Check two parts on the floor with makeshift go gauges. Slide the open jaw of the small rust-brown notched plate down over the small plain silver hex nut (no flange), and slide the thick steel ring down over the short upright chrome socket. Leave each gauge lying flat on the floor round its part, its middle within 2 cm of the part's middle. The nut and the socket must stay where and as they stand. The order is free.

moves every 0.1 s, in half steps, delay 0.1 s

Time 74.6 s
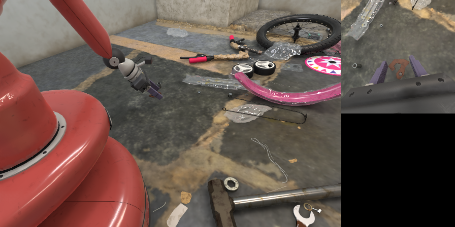C540 R485611422559579516527499404060e416486395

R596496555502486501500
R596498555503488499500
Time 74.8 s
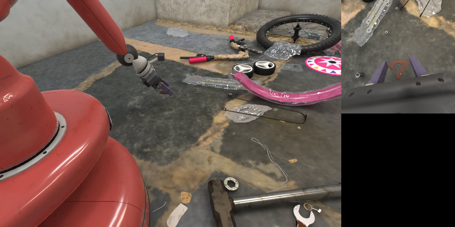C540 R493611426558579518531499405060e420487395

R596502555503488499500
R595504556500486500500
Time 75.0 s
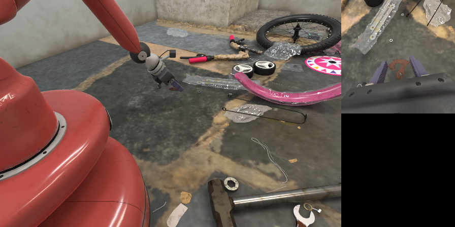C540 R504611432558579521535500406060e430489396

R594514554500486500500
R589526551503488499500
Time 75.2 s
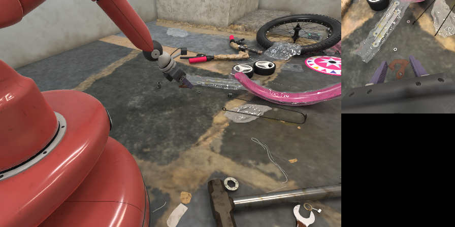C540 R517613440556579524541499409060e441496397

R571542542
R551550532502496501500
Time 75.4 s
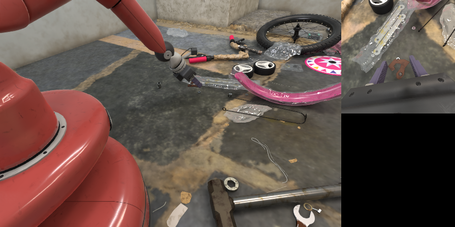C540 R524616443556579526543499410060e445499397

R527544518
R510532507
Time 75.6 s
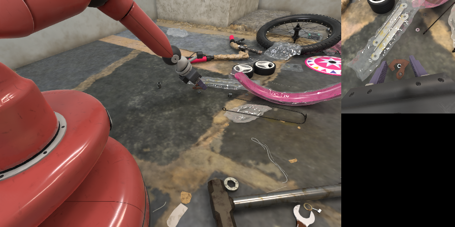C540 R529622446555579527545499410060e447509397

R499520502
R498510499
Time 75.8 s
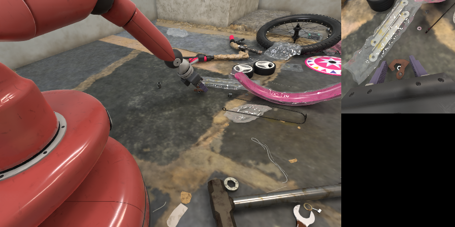C540 R530625447555579527545500410060e448513397

hold
hold
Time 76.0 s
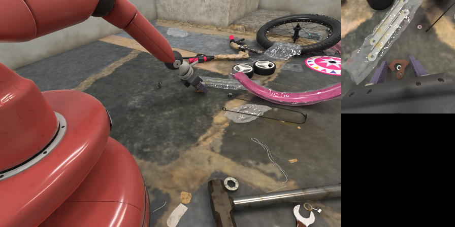C540 R530626447555579527544500410060e449515397

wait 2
R500498500
hold
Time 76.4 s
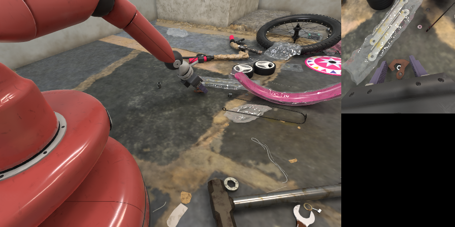C540 R530626447555579527544500410060e449515397

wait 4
R498496499
hold
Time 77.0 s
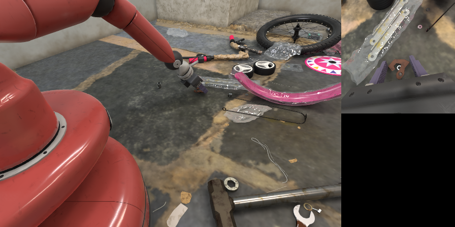C540 R530626447555579527545500410060e448515397

hold
hold
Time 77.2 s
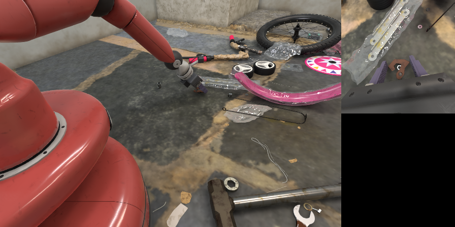C540 R529626447555579527545500410060e448515397

R500500496
R499504493
R498504495
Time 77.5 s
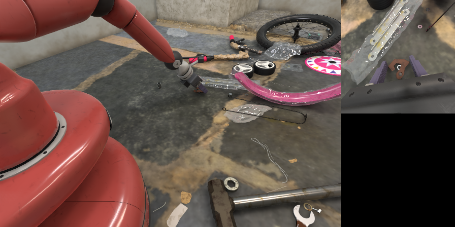C540 R529626447555579527545500410060e449515397

R497502496
hold
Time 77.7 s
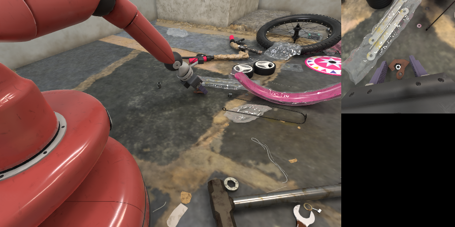C540 R529627446555579527545500410060e449514397

hold
R501498498
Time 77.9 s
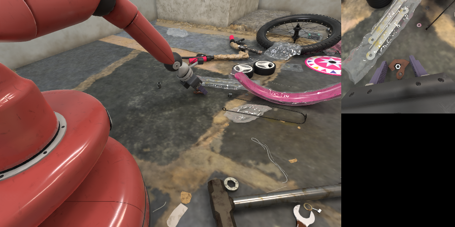C540 R529627446555579527544500410060e450514397

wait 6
R501500498
R501504498
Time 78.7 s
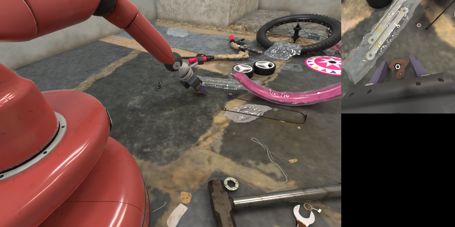C540 R529627446555579527544500410060e450514397

R501506498
R500504500
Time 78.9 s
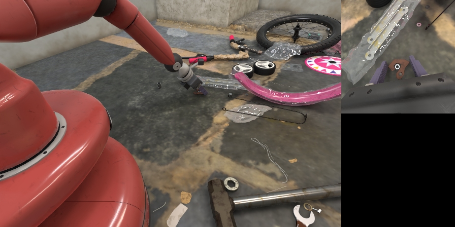C540 R529628445555579527544500410060e450515397

R500504500
hold
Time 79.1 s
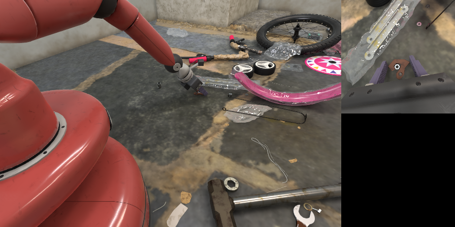C540 R529629446555579527544500410060e450516397

R498502499
hold
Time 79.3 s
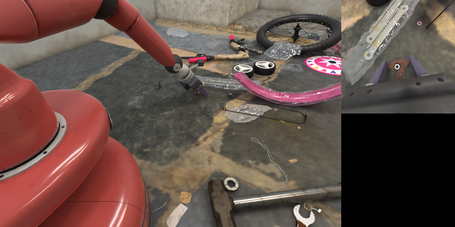C540 R529629446555579527545500410060e450516397

hold
R501498498
hold
R501498498500500500512
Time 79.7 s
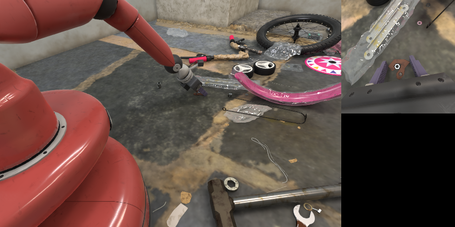C540 R529629446555579527545500410060e450517397

hold
hold
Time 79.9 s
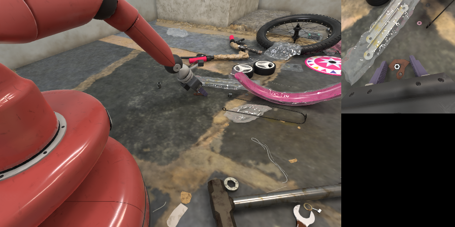C540 R529629445555579527545500410072e450517397

R500498500
hold
hold
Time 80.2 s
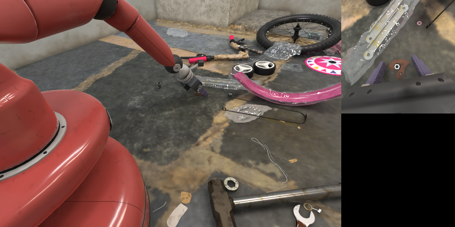C540 R529629446555579527545500410072e450517397

R500482500
R499464497
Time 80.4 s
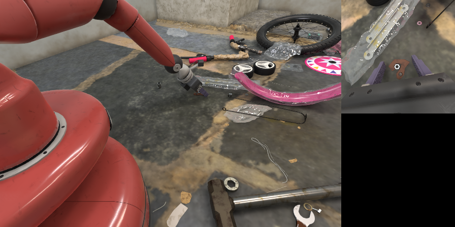C540 R529629446555579527545500410072e450517397

R501436489
R503418472499502502497
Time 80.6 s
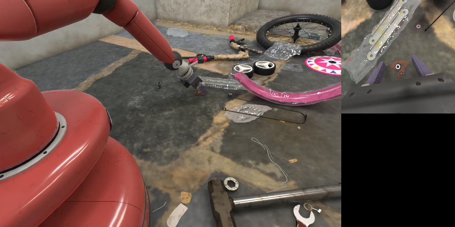C540 R529624445555579527545500411072e450513397

R506420443500508504500e528398480
R507438414500512504500
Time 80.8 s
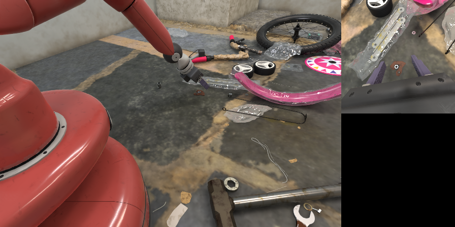C540 R529615442555579527544500410069e452502396

R509462397499514506500
R507480392498516508497
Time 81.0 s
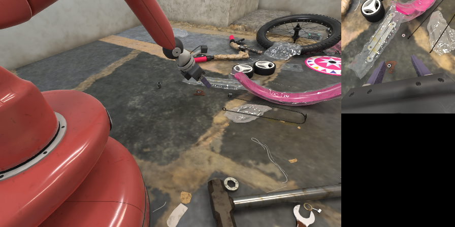C540 R531608428555580523538501407069e461486390

R507492387498516508500
R509496388498516508500
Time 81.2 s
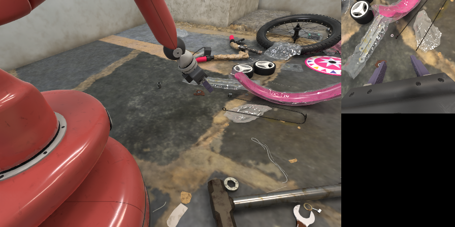C540 R531607419554582520533501406066e464483387

R510500386498516508500
R507500387498516508497
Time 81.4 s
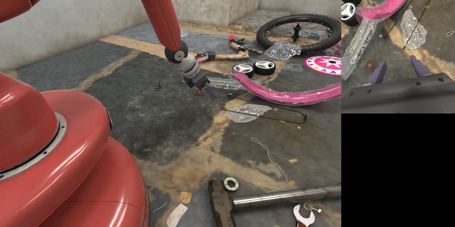C540 R532607404552584516526502404066e475476378

R508500386498516508500e554478451
R509500388498516508500
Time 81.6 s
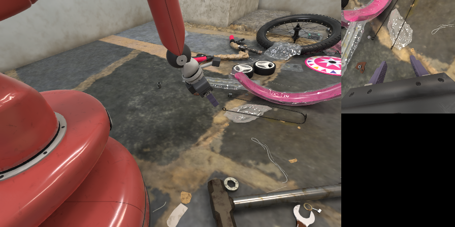C540 R533607391551585512520502402063e482473372

R509500388498516508500
R509500388498516508496e562484426
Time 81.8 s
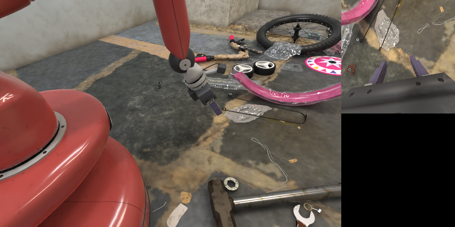C540 R534608382549587510516502401063e484472369

R507500387498516508500e564488418
R507500387498516508500e561488410
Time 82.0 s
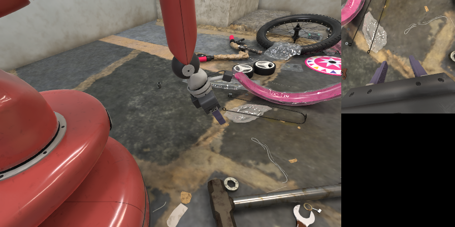C540 R535608370547588506510502400059e491470361

R507500387498516508500e558492402
R509502388498516508497e553494399
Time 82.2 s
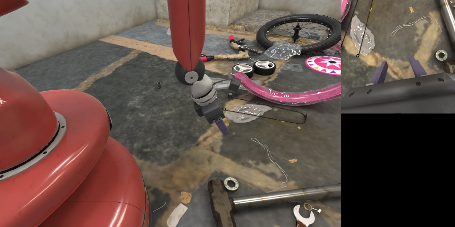C540 R536608355544590502502501400059e501468346

R509504388498514508500e547498394
R508506390499512506500e542504389
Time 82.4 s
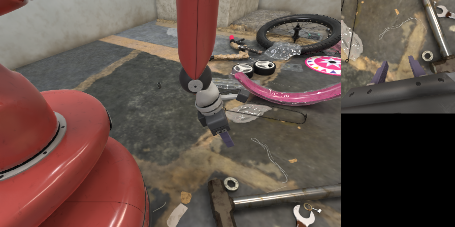C540 R537608342541591499496500400056e506468334

R506512398500510504500e539512383
R505516415e532520391
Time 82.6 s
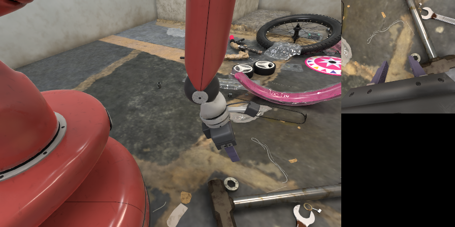C540 R537609333540592497493500400056e508468328

R503518441500502500500e522524415
R502518465e515524443
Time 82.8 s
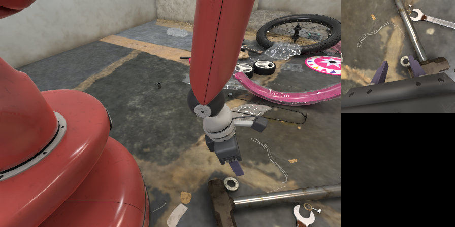C540 R538612324539592497492500400056e513472311

R501514485e510518471
R500508496e506512487
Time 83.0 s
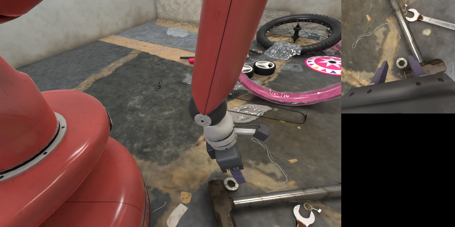C540 R538613322539592497492500400056e514474308

R501504498
hold
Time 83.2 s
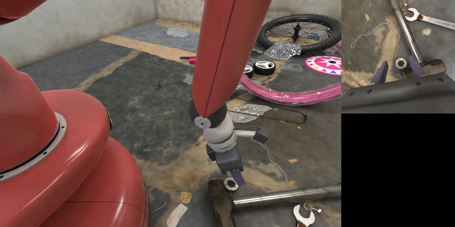C540 R538614322539592497492500400056e514474307

hold
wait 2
R498512499
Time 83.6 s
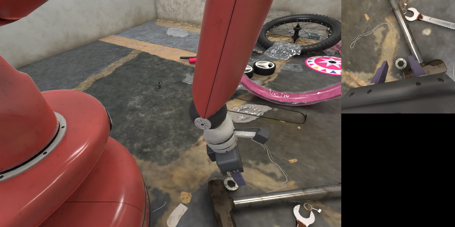C540 R538614322539592497492500400056e515475307

R496528498500500500496
R496542498
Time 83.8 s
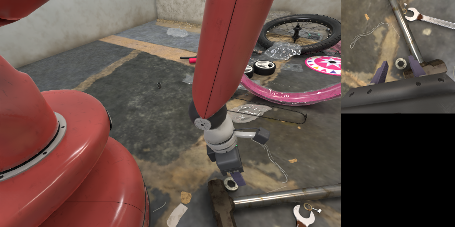C540 R538616322539592497492500400056e516478306

R496550498
R498546499
